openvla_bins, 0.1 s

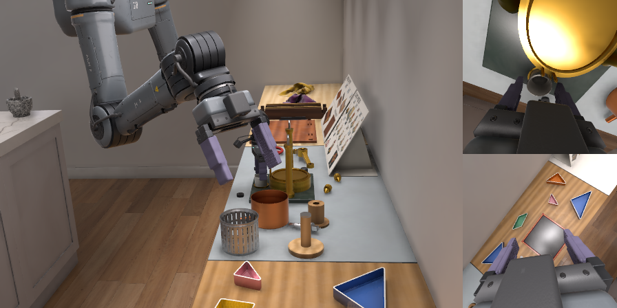R 29 22 855, 39 91 -15, -77 23 -59, 94. L 113 75 2007, 5 95 31, 15 30 -94, 66. Base. Camera 758, -5 -95 -30

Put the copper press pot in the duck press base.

128 128 128 128 128 128 255 127 118 117 127 120 124 87 128 128 128
